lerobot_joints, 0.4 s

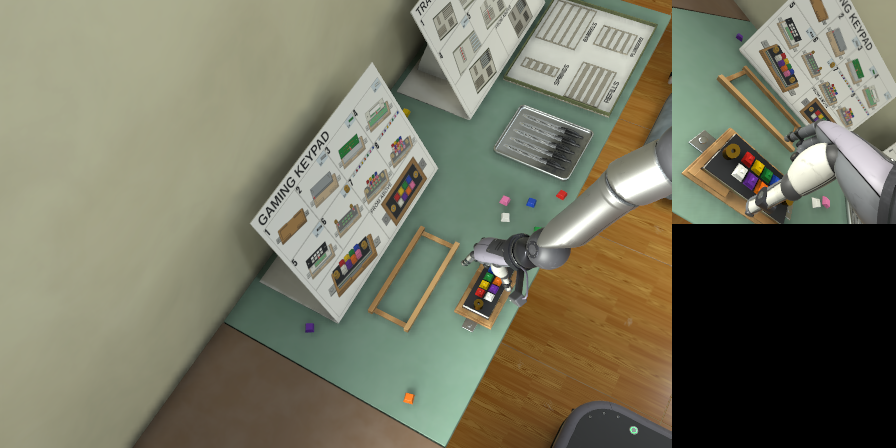R joints 145 -7 19 121 62 22 -43, 477 -39 70, 0 0 -100, 100 -9 0, 59, tips 13 -10 103, 13 85 105, 6 37 62, -8 34 55. Torso joints 746. Base. Camera 273 583 1312, 35 -40 -85, -84 -53 -10
{"j1.pos": 145.3, "j2.pos": -7.1, "j3.pos": 19.4, "j4.pos": 120.6, "j5.pos": 62.0, "j6.pos": 21.8, "j7.pos": -42.8, "grip.pos": 73, "thumb_x.pos": 12.6, "thumb_y.pos": -10.3, "thumb_z.pos": 103.2, "index_x.pos": 12.8, "index_y.pos": 85.5, "index_z.pos": 105.0, "middle_x.pos": 5.5, "middle_y.pos": 36.6, "middle_z.pos": 62.3, "ring_x.pos": -8.1, "ring_y.pos": 33.6, "ring_z.pos": 55.0, "t1.pos": 745.6, "forward.pos": 0.0, "left.pos": 0.0, "turn_left.pos": 0.0}

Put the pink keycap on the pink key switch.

{"j1.pos": 144.0, "j2.pos": 3.2, "j3.pos": 12.3, "j4.pos": 120.8, "j5.pos": 50.4, "j6.pos": 20.0, "j7.pos": -44.5, "grip.pos": 33, "thumb_x.pos": 12.8, "thumb_y.pos": 14.5, "thumb_z.pos": 104.5, "index_x.pos": 12.8, "index_y.pos": 64.2, "index_z.pos": 105.4, "middle_x.pos": 5.5, "middle_y.pos": 36.6, "middle_z.pos": 62.4, "ring_x.pos": -8.2, "ring_y.pos": 33.6, "ring_z.pos": 54.8, "t1.pos": 745.6, "forward.pos": 0.1, "left.pos": 0.1, "turn_left.pos": 0.0}
